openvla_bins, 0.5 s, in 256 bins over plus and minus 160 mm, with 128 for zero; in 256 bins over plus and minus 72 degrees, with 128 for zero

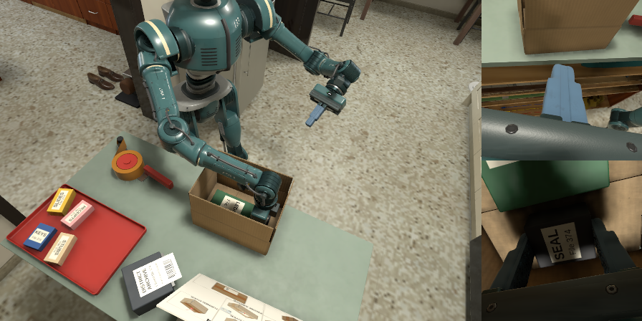R 66 196 939, -4 62 78, 39 -71 58, 59. L 229 -126 938, -61 80 2, -73 -56 39, 0. Base. Camera 893, 6 -62 -79

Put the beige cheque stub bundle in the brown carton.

129 115 111 128 128 128 160 128 128 128 128 128 128 0 128 128 128
